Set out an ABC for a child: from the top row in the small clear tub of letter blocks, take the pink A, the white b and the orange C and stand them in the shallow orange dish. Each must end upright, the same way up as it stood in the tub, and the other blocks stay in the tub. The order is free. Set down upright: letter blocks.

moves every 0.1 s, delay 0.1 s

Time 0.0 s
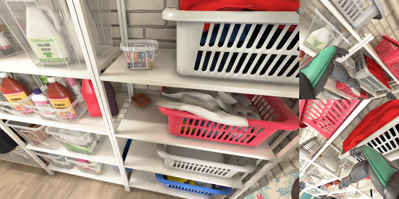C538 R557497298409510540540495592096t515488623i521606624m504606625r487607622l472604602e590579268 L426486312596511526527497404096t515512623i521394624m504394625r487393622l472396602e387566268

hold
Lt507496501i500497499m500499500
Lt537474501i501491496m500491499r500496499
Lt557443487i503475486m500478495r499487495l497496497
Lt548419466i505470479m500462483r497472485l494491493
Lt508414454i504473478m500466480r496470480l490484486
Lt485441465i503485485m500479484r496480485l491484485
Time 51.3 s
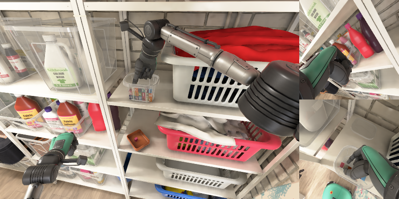C536 R485564368462588471506534594007t515531624i516562625m507544574r490541566l478539559e554530292 L418627341490586549518550415000t521456580i518452625m506456575r490460566l478462560e436605213

hold
hold
R501500500
hold
R500500500
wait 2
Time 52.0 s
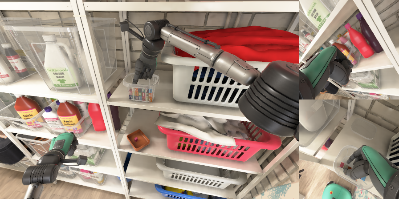C536 R485564368462588471506533594007t515531624i516562625m507544574r490541566l478539559e555530292 L418627341490586549518550415000t521456580i518452625m506456575r490460566l478462560e436605213

R500501501500500499500
hold
R500502500500500498500e498494499
R500503500e498493500
R500502500499500499500e497495499
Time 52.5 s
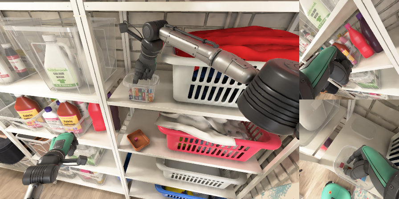C536 R485565368464589471507533594007t515531624i516562625m507544574r490541566l478539559e554529292 L418627341490586549518550415000t521456580i518452625m506456575r490460566l478462560e436605213

R500502499499500499500
hold
R500501500t499500500
hold
hold
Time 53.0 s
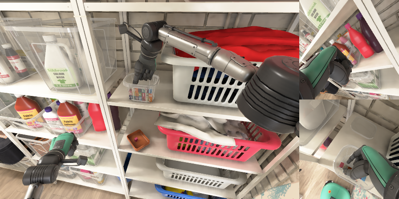C536 R485566368464589470507534594008t516531624i516562625m507544574r490541566l478539559e553528292 L418627341490586549518550415000t521456580i518452625m506456575r490460566l478462560e436605213

Rt499504500i500497500
Rt499505500i500495500
R500500500t499505500i500495500
Rt499506500i501495500
Rt499507499i501495500
Rt499507499i501494500
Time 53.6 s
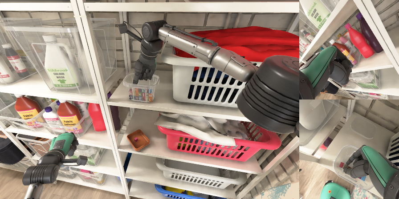C536 R485565369464589470507534594002t516534625i516557626m507544574r490541566l478539559e553528292 L418627341490586549518550415000t521456580i518452625m506456575r490460566l478462560e436605213

Ri500500499
Rt500507498i501494498m500500499
Rm500500497r500500498l501500498
Rt500507498i501493498r500500497
Rt499507498m500500497l500500497
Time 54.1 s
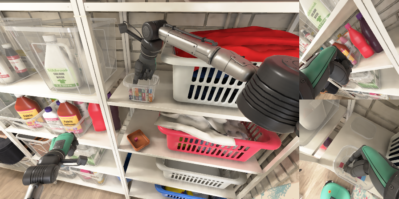C536 R485565369464589470507534594000t516536625i517555626m507544573r490541565l479539559e553528292 L418627341490586549518550415000t521456580i518452625m506456575r490460566l478462560e436605213

Rm500500497r500500497
hold
hold
hold
hold
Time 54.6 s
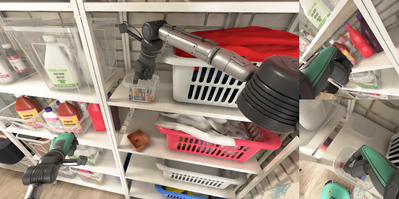C536 R485565369464589470507534594000t515536625i517555626m507544569r490541561l478539556e553528292 L418627341490586549518550415000t521456580i518452625m506456575r490460566l478462560e436605213

hold
hold
hold
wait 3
Rt501508498i501495499l500501499
hold
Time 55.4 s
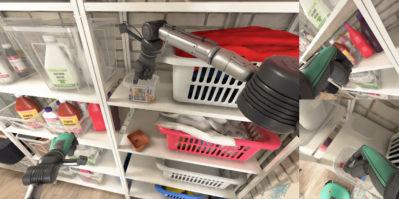C536 R485565369464589470507534594000t515536625i517555626m507544569r490541561l478539556e553528292 L418627341490586549518550415000t521456580i518452625m506456575r490460566l478462560e436605213

hold
R499500499501500500500
R499498499
R499496500502500500500
R499495500504500500500
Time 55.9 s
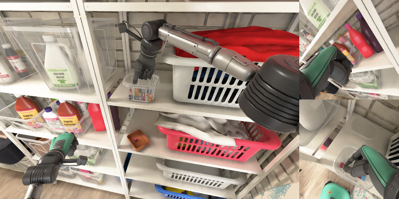C536 R485564368464589471507533594000t516536625i517555626m507544569r490541561l478540555e553528292 L418627341490586549518550415000t521456580i518452625m506456575r490460566l478462560e436605213

R499494499508500499500
R500494499512500498500
R500494499514500498500
R500494498515500498500
R499494498514500497500e515491497
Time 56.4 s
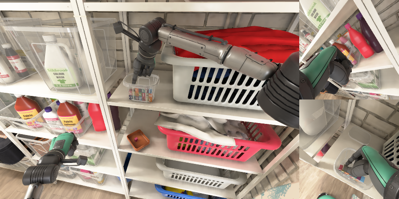C536 R485562369467594490508513599000t515536625i517555626m507544569r490541561l478540555e561526292 L418627341490586549518550415000t521456580i518452625m506456575r490460566l478462560e436605213

R499494498514500497500
R499494498513500497500
R499494498513500496500
R499494498513501495500
R500493498512502495500
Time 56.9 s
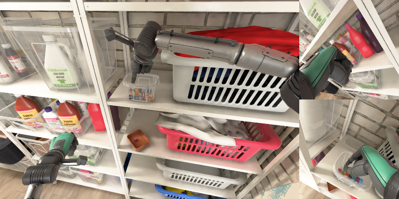C536 R484558369473595515508486599000t515536625i517555626m507544569r490541561l478540555e568522290 L418627341490586549518550415000t521456580i518452625m506456575r490460566l478462560e436605213

R499494498512503494500
R499493497512503493500
R498492496511503493500e494489498
R498491495510504493500e490487498
R497490490508507492500
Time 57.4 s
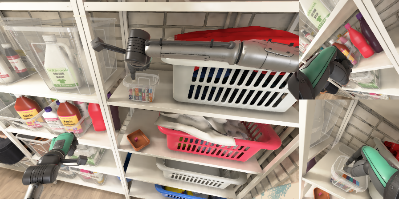C536 R484554368486592537510464593000t515536625i517555626m507544569r490541561l478540555e567517289 L418627341490586549518550415000t521456580i518452625m506456575r490460566l478462560e436605213

R496489484506510492500
R496492475501511494500
R496498467496510497500
R497503464493509499500e493502501
R497509465491508501500e495510504
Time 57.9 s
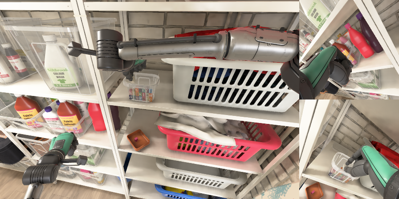C536 R483550356502591541522459589000t515536625i517555626m507544569r490541561l478540555e560511288 L418627341490586549518550415000t521456580i518452625m506456575r490460566l478462560e436605213

R494523471490507503500e494514505
R492536479490505505500e493518506
R493546486490505505500e494522506
R495549490491506505500e496532507
R498549494492506506500e499539507
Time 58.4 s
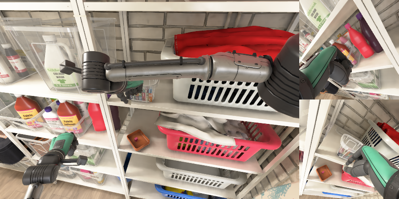C536 R480568343499597525535477591000t515536625i517555626m507544569r490541561l478540555e557519290 L418627341490586549518550415000t521456580i518452625m506456575r490460566l478462560e436605213

R502548497493507507500e502539505
R505549498494509508500e505541502
R506547498495509508500e506539500
R504530498497505505500
hold
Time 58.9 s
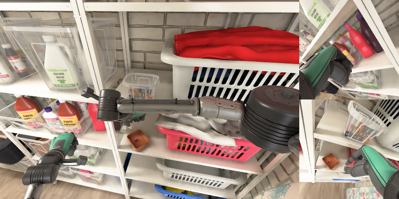C536 R481594341488598514550493586000t515536625i517555626m507544569r490541561l478540555e558541292 L418627341490586549518550415000t521456580i518452625m506456575r490460566l478462560e435604213

hold
R500499500
hold
R500503500e502510499 L500503500
R500507500e501524498 L500508500e501507500
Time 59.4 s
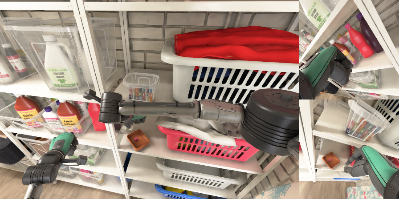C536 R481594341488598515550493586000t515536625i517555626m507544569r490541561l478540555e558542293 L418627341490586549518550415000t521456580i518452625m506456575r490460566l478462560e436605213

R500513500e500534498 L500514500e501514500
R500519500e500539498 L500518500e501520501
R500523500500500500500e499543497 L500522500e501522500
R499525500e499542497 L500525500e501522500
R499524500e498538498 L500524500e501521500
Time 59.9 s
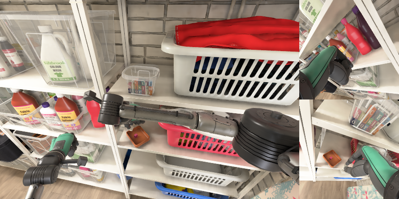C536 R481596340488598514550494586000t515536625i517555626m507544569r490541561l478540555e558552291 L418628340490586549518550415000t521456580i518452625m506456575r490460566l478462560e436603212

R500521500e499534498 L500522500499500500500e500521500
R500519500e499532499 L500519500e500520501
R499520499e499532499 L500519500e500520500
R499521499e498532499 L500521500e500520500
R500520500e499531500 L500520500e500520500
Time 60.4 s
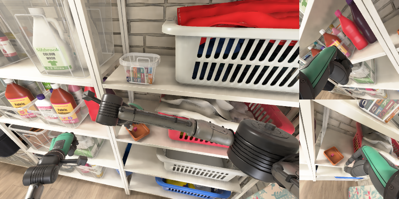C537 R481596338488598514550494586000t515536625i517555626m507544569r490541561l478540555e557559288 L418629338490587548518549415000t521456580i518452625m506456575r490460566l478462560e436603210

R500519500e498531500 L500519500e500520500
R500520500e498532499 L500520500e501520500
R499520500e498532499 L500520500e501519500
R499520500e498531499 L500519500e500519500
R500519500e498531500 L500519499e500519499
